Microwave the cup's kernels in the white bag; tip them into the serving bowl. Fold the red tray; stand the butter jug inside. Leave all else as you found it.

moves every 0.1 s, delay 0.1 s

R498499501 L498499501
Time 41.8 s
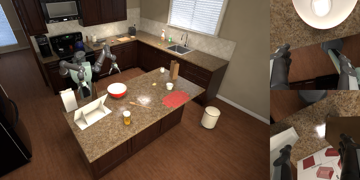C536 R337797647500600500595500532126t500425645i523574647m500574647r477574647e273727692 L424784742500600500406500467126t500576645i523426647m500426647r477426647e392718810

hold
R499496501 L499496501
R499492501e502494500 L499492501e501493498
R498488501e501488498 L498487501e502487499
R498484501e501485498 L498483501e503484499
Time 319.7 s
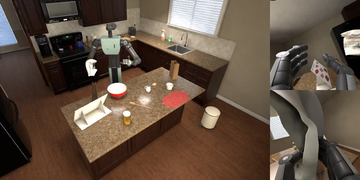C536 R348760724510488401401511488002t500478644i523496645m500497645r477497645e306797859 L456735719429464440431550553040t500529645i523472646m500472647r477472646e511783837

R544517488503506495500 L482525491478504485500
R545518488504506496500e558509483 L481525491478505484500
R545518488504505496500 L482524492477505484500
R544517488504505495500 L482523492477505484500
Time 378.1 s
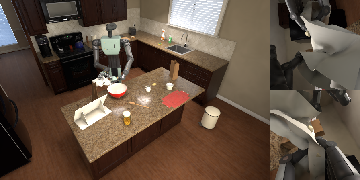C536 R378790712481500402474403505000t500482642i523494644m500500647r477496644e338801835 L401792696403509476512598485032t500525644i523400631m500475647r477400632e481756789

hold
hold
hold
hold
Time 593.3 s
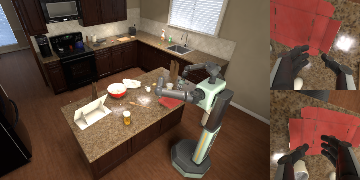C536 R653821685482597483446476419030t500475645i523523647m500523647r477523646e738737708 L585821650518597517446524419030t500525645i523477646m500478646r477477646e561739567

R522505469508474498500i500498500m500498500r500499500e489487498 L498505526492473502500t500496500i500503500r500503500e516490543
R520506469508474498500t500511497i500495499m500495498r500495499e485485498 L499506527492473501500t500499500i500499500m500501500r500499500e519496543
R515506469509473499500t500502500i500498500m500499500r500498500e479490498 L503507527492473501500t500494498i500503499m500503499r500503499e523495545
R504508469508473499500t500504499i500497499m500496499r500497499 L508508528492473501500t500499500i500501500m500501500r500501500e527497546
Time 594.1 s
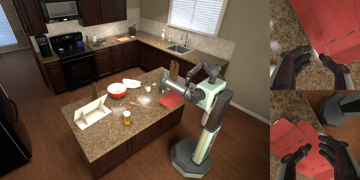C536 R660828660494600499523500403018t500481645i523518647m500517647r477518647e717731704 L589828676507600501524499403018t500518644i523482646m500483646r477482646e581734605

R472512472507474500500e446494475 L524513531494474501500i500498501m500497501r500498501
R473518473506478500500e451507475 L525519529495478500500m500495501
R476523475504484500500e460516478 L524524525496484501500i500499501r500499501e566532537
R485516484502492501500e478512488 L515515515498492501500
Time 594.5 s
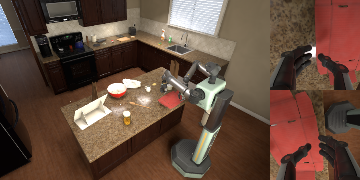C536 R648835648494600507558509419019t500481645i523518647m500518647r477518647e692729694 L600835689507600493558490419016t500517644i523483646m500483646r477483646e604742623

L506502506
hold
R501499498500500500500
hold
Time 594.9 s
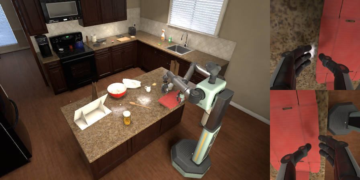C536 R644839645493599508563511423019t500481645i523518647m500518647r477518647e686732690 L604839694507599491564489424019t500519645i523482647m500482646r477482647e616747629

hold
R500500500 L500499497
R500500501 L500499496
hold
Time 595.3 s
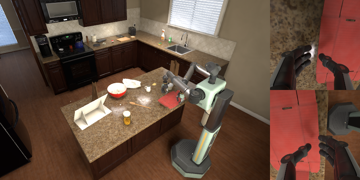C536 R644839645493599508563511423019t500481645i523518647m500518647r477518647e686732690 L603839694507599492564489424019t500519645i523482647m500482646r477482647e615747629

R500499499
hold
hold
R502507497 L502507497
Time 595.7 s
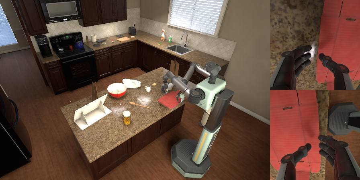C536 R644839645493599508563511423019t500481645i523518647m500518647r477518647e686732690 L603839693507599492564489424019t500519645i523482647m500482646r477482647e615747628

R503514495 L503514497501499500500
R502511496 L503511497
hold
hold
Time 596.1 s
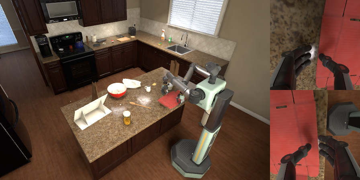C536 R644843644493599508563510423019t500481645i523518647m500518647r477518647e685735690 L604844693507599492565490424019t500519645i523482647m500482646r477482647e614749628

R501499498
hold
L500499497
R500501499 L500500497
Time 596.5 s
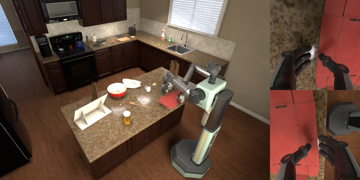C536 R644843644493599508563511423019t500481645i523518647m500518647r477518647e685735690 L604843693507599492564490424019t500519645i523482647m500482646r477482647e614749628

R500503500 L500503497
R500504500 L501504497
R501505499 L501504497
R501505498 L501504497500501500500
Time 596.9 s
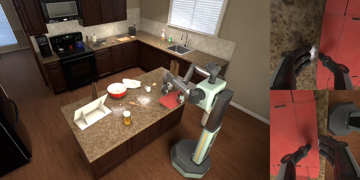C536 R644845644493599508563511423019t500481645i523518647m500518647r477518647e684736690 L603845693507599492565490424019t500519645i523482647m500482646r477483647e615750628

R500498499 L501498497500500500500i500499500r500499500
Ri500501500 L502498497
hold
hold
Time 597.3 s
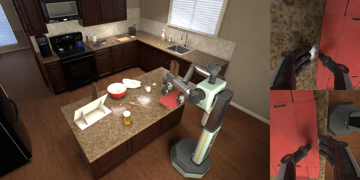C536 R644845644493599508563510423019t500481645i523518647m500518647r477518647e684737690 L603845693507599493565490424019t500519645i523482647m500482646r477482647e615750628

hold
hold
R501500498
R501501498 L501499497500501500500
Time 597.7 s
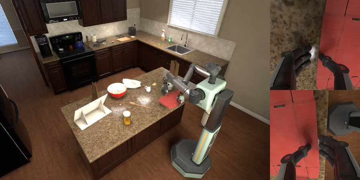C536 R644845644493599508563511423019t500481645i523518647m500518647r477518647e684737690 L604845693507599492565490424019t500519645i523482646m500482646r477482646e615750628

R501503499500499499500
R501504499
R501499499500500500500r500501500
hold
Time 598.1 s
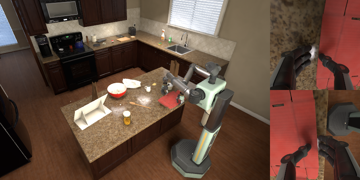C536 R644845643494600508564510424018t500481645i523517646m500517646r477516646e684737690 L604845693507599492564490424019t500519645i523482646m500482646r477482646e615750628

hold
hold
hold
hold
R498500503501501500500 L502500495
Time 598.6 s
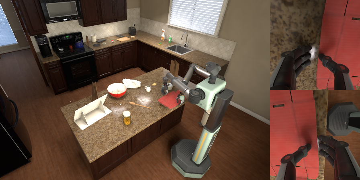C536 R644845644494599508564510424019t500481645i523518647m500518647r477518647e684737690 L604845693507599492564490424019t500519645i523482646m500482646r477482646e615750628

R495500506 L503500493
R494500507 L504500491500499500500
R494500507 L506500491
R494500507 L507500491
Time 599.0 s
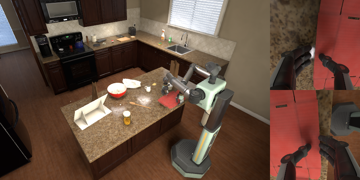C536 R642845646494599508563510423020t500481645i523518647m500518647r477518647e685737690 L605845691507599492564490424019t500519645i523482646m500482646r477482646e611749627

R494500507 L507500491
R495500506r500499500 L507500491
R494501506m500497499 L507501491i500502500
R495502505i500496499r500496499 Lm500504499r500504499
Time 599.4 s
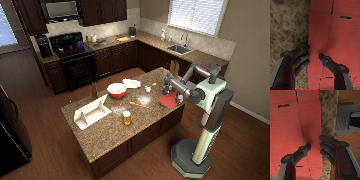C536 R641845648494600508563510423022t500481645i523521647m500521647r477521647e685737691 L607844689506600493565491424023t500519645i523479647m500479647r477479647e606747625

Rm500494498r500494499 Li500507499m500507499r500507499
Ri500493498m500492498r500492498 Li500509498m500509498r500509498
Ri500492498m500491498r500491498 Li500510498m500510498r500510498
Ri500491498r500490498 Li500511497m500511497r500511497
R497502504i500490497m500490497r500490498 Li500511497m500511497r500511497
Ri500489497m500489497r500489498 Li500512497m500512497r500512497
R497501504500501500500i500489497m500488497r500488497 L505501493500501501500i500513496m500513496r500513496
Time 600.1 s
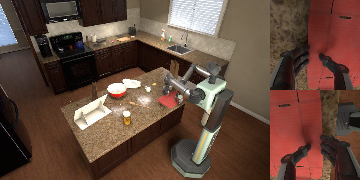C536 R640845648495600507564509423024t500481645i523522647m500522647r477522647e686737691 L607844689506600494565491424024t500519645i523477648m500477648r477477648e605747624

R496499505498501498500i500488497m500488497r500488497 L505500493503500503500i500513496m500513496r500513496
R495497505497501497500i500488497m500487497r500487497 L505498493504500503500i500514496m500514496r500514496
R496496505497501497500i500487496m500487496 L506497493504500503500i500514495r500514495
R496494505496500496500i500487496m500486496r500486496 L507496493504500504500i500514495m500514495r500514495
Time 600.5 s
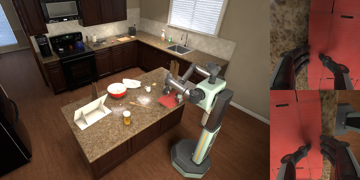C536 R640845649499600502564502423023t500481645i523521648m500521648r477522648e687737692 L606844689501600499565499424023t500519645i523479648m500479648r477479648e599745621

R495492506496500497500i500486495m500486495r500486495 L508495492504501504500i500514495m500514495r500514495
R494490507500501501500m500486495r500485495 L508493492499501500500i500514495m500514495r500514495
R494487507505501505500i500485495m500485494 L508491492494501495500i500515495
R493487508508501507500m500484494r500484494 L509491491491501493500m500515494r500515494
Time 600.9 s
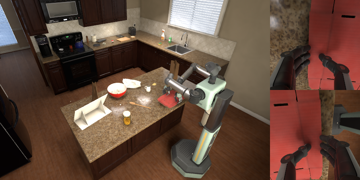C536 R640842649504600495564494423023t500481645i523521648m500521648r477521648e688737693 L607841688495600505565507424022t500519645i523480647m500480647r477480647e595743618

R492488509509501508500i500484494 L509493490491501493500i500516494m500516494
R494491507i500487495m500487495r500486495 L508496492494500495500i500513495m500513495r500511496
Ri500505502m500505502r500505502 Li500495502m500495502r500494502
Ri500510504m500510504r500510504 Li500489504m500489504r500490504
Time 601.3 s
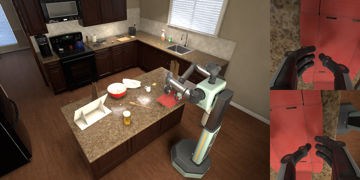C536 R638838652496600505563506423008t500481645i523507643m500507642r477507643e688733692 L609838686504600495565494424008t500519645i523494642m500494642r477493642e598742620

R501500498501500500500i500510503m500510503r500510503
Rm500506502 Li500494502m500494502r500495502
hold
R500499499
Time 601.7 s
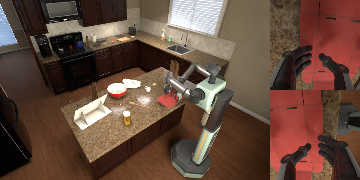C536 R638838651496600506563507423018t500481645i523517646m500517646r477517646e688733692 L609838686504600495565493424018t500519645i523483646m500483646r477484646e599742620

hold
L501499500
hold
hold
hold
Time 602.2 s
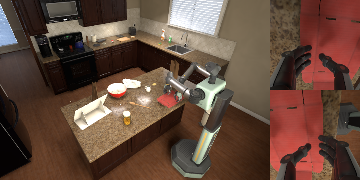C536 R638838651496600506563507423019t500481645i523518646m500518647r477517646e688733692 L609838686504600495565493424019t500519645i523482647m500483646r477483647e599742621

R514495493502500502500 L487495505499501499500
R525491488503499503500e506491502 L476491510497501498500
R519492491 L484492507498500498500
L496496502
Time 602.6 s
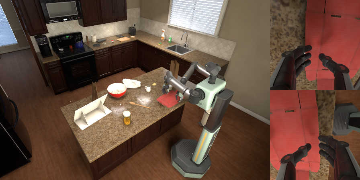C536 R643836649493599508563511423019t500481645i523518646m500518647r477517646e689731692 L604836689506600492564490424019t500519645i523482647m500482646r477483647e604743623

Le505499502
hold
hold
hold
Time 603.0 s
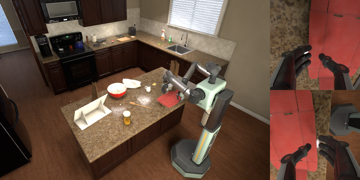C536 R645835648493599508564511424019t500481645i523518646m500518647r477517646e690730692 L603835690507599492564489424019t500519645i523482647m500482646r477483647e606742625

hold
hold
L501499497
hold
hold
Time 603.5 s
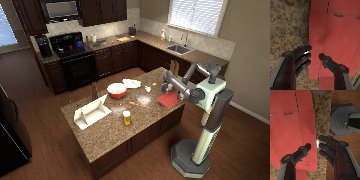C536 R645835648493599508564511424019t500481645i523518646m500518647r477517646e689730692 L603835690507599492564490424019t500519645i523482647m500482646r477483647e605742624

hold
R497508494 L500507507
R494516491500501500500 L498514515e544525520
R495521494 L500519513e540526516
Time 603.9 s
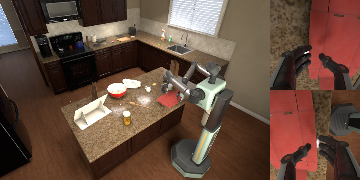C536 R644837647493599508564511424019t500481645i523518646m500518647r477517646e688731692 L602837691507599492564489424019t500519645i523482647m500482646r477483647e608744626

R498520498 L501519506e522521507
R500513498 L501514499
hold
hold
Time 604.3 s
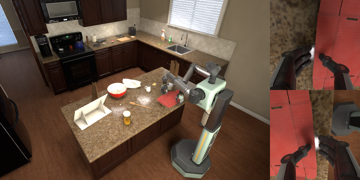C536 R642845646493599508563510423019t500481645i523518646m500518647r477517646e685737690 L602845695507599492564489424019t500519645i523482647m500482646r477483647e620752630

hold
hold
hold
hold
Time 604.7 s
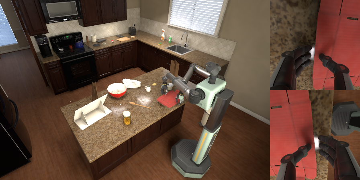C536 R642845646493599508563511423019t500481645i523518646m500518647r477517646e685737690 L602845695507599492564490424019t500519645i523482647m500482646r477483647e619752630

L501499496
hold
hold
hold
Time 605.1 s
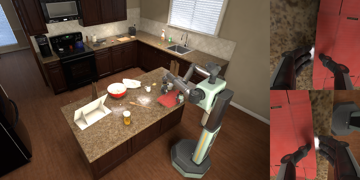C536 R642845646493599508563511423019t500481645i523518646m500518647r477517646e685737690 L602845695507599492564490424019t500519645i523482647m500482646r477483647e619752630

R498501502 L503501494
R496501504500499500500 L506501492
R495501505 L506501491t500501500
R495500506 L506500491
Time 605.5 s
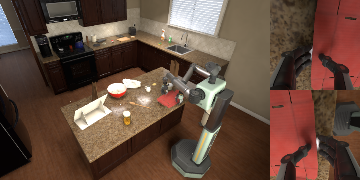C536 R641845647493599508564511424019t500481645i523518646m500518647r477517646e685737691 L604845694507599492564490424018t500519645i523482647m500482646r477483647e616751629

R496500505t500499501 L505500490
R496500505 L506500491
R495500506i500499500r500499500 L507500491
R495501506i500497500m500497499 L506501492
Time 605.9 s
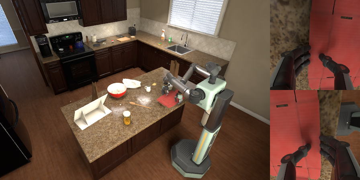C536 R640845649494600507564510424022t500480645i523520647m500520647r477520647e686737691 L605845691506600493564490424021t500519645i523480647m500481647r477481647e610748627

Rm500495499r500497500 L505502494i500504499m500504499r500504499
R497502504i500495500 Li500506498m500506498r500506498
Ri500494499m500494499r500495499 Li500508498m500508498r500508498
R498502503501501501500i500493499m500493499r500494499 Lm500509498
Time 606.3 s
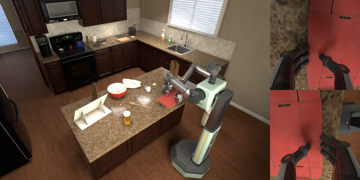C536 R639845650494600507564509424024t500480645i523522648m500522647r477522647e686737691 L606844691506600493564491424025t500520645i523477648m500477648r477477648e608748626

R498502503i500492498m500492498r500493498 Li500509497r500509497
R498501503499500499500i500491498m500491498r500492498 L504502494501501501500i500510497m500510497r500510497
R497500504497500497500i500490498m500490498r500492498 L505500494503501503500i500511497m500511497r500511497
R497498504496501497500r500491498 L505498494504500503500i500511497m500511497r500511497
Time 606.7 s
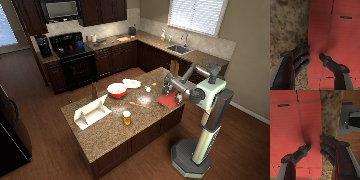C536 R639845650496600504564505423023t500480645i523521647m500521647r477521647e686737692 L605844691504600496564494423024t500520645i523478647m500478647r477478647e606747625

R497496504496501497500i500489497m500490497 L505497494504500503500i500512497m500512497r500511497
R497495504496500497500m500489497r500490498 L506496493504500503500i500512496r500511496
R497494504497500497500i500489496m500489496r500490497 L507495493504500503500r500511496
R496495505i500488496m500488496r500489496 Lm500511496r500511496
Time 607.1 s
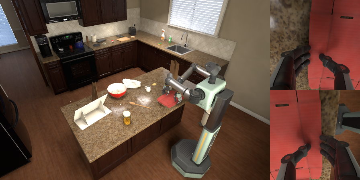C536 R639844650503600496564495423023t500480645i523521648m500521648r477521648e688737693 L605843690497600503565504424022t500520645i523480647m500480647r477480647e598744620

R496497504500500500500 Li500511496m500511496
R497498504i500488496r500489496 Li500512496r500511496
Ri500487495m500488495r500489496 Lm500512496r500512496
L505501495
